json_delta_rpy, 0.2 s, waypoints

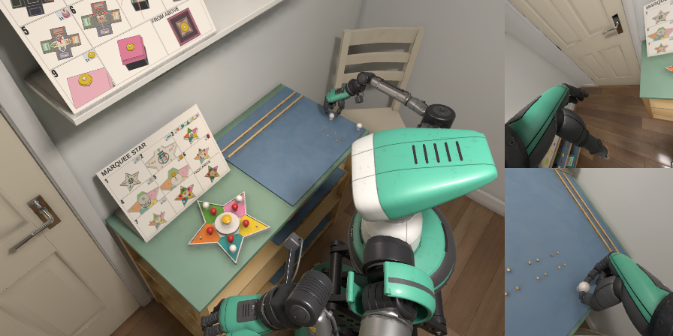R 224 -669 40, 0 0 -100, 100 -1 0, 10, tips 15 27 125, 15 60 126, 7 44 74, -10 40 66, -21 39 59. L 381 371 427, 0 0 -100, -99 -16 0, 96, tips 15 12 123, 21 -106 124, 4 -106 125, -13 -107 122, -28 -104 102. Base. Camera 317 569 1158, 13 -61 -78, -98 -20 0

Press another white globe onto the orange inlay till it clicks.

{"right": {"position": {"x": 0.0, "y": 0.0, "z": 4.0}, "grip": 0.00, "thumb": {"thumb_x": 1.1, "thumb_y": 13.1, "thumb_z": -3.5}, "index": {"index_x": 1.9, "index_y": -10.3, "index_z": -3.3}, "middle": {"middle_x": 0.0, "middle_y": 0.1, "middle_z": -5.3}, "ring": {"ring_x": 0.1, "ring_y": -0.1, "ring_z": -5.3}, "little": {"little_x": 0.9, "little_y": 0.1, "little_z": -4.0}}, "left": {"position": {"x": -0.3, "y": 0.0, "z": 0.4}, "rotation": {"roll": 0.0, "pitch": -0.3, "yaw": -0.3}}, "base": {"forward": 0.2, "left": 0.0, "turn_left": 0.0}}
